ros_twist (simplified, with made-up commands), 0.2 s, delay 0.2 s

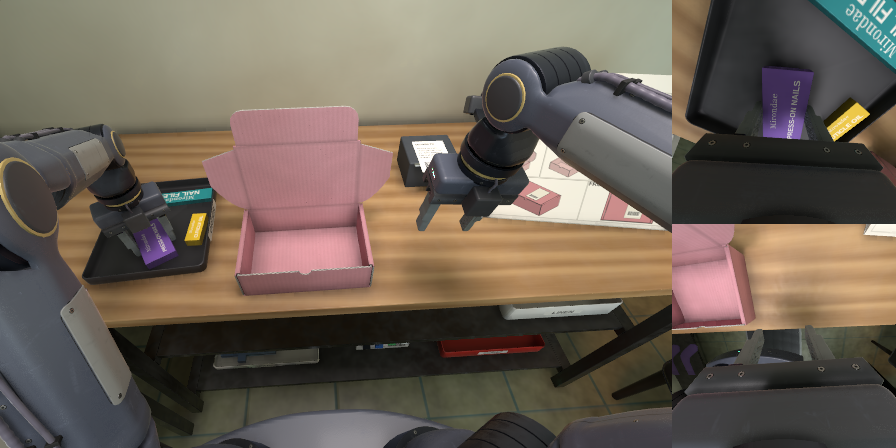R 368 -186 172, 14 9 -99, 2 -100 -9, 60. L 479 344 19, 0 0 -100, 54 -84 0, 57. Base. Camera 50 -4 540, 66 -4 -75, -5 -100 0

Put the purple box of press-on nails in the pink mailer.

right_twist: {linear: {x: 0.000, y: 0.000, z: 0.000}, angular: {x: 0.00, y: 0.00, z: 0.00}}
right_gripper: {position: 0.060}
left_twist: {linear: {x: -0.004, y: -0.003, z: 0.020}, angular: {x: 0.00, y: 0.00, z: 0.00}}
left_gripper: {position: 0.055}
cmd_vel: {linear: {x: 0.000, y: 0.000}, angular: {z: 0.00}}
